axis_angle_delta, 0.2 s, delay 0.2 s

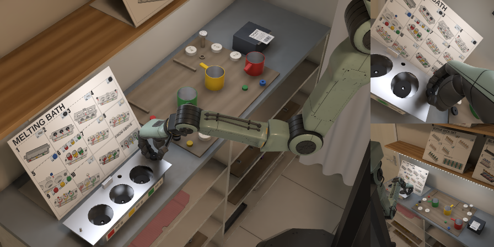R 630 -56 76, 1 0 -100, 81 -59 0, 15, tips 12 38 148, 31 71 150, 10 74 150, -14 49 72. Base. Camera 479 1080 1422, 3 -69 -72, -100 -4 0

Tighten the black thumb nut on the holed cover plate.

position: -0.1 -0.1 0.0; rotation: -0.02 0.02 -1.00 23.1; gripper: 0.0; thumb: 1.6 2.2 -0.7; index: -0.2 -1.0 -0.3; middle: -0.3 -1.2 -0.5; ring: 0.0 0.1 -0.4
base: 0.0 0.0 0.0
